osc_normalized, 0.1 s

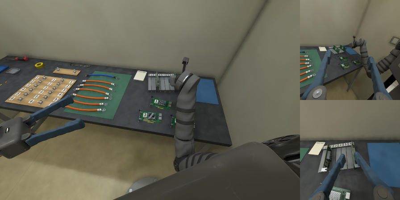R 565 -349 110, 76 -28 -58, -32 -95 4, 31. L 372 128 268, 33 -94 -7, -93 -33 17, 124. Camera 93 -25 572, 61 -21 -77, -33 -94 0

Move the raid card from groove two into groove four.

[0.044, 0.129, 0.008, 0.031, 0.017, 0.004, 0.50, 0.000, 0.000, 0.000, 0.000, 0.000, 0.000, -1.00]
